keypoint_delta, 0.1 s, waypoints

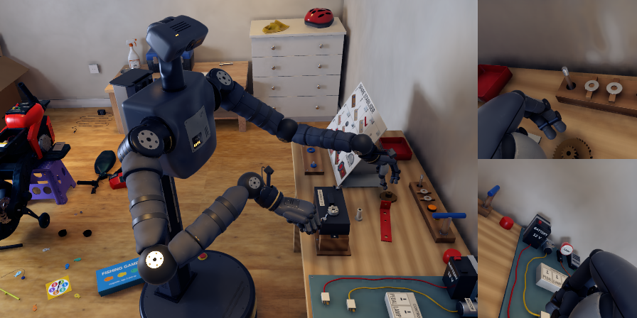R 158 800 809, 33 94 -9, 90 -34 -27, 0, tips 21 44 80, 17 47 124, 6 44 74, -10 40 67, -22 39 60. L 503 917 1157, 18 96 -22, -78 0 -63, 38, tips 15 -21 124, 24 -74 125, 6 -73 125, -10 -40 66, -21 -39 59. Base. Camera 990, -3 56 83, 100 6 0

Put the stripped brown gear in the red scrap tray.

R500500500499500501499500501t501501500i499501500m500500500r500500500l500500500 L505505504507500501498500498t500499500i500500500m500500500r500500500l500500500 B500500501
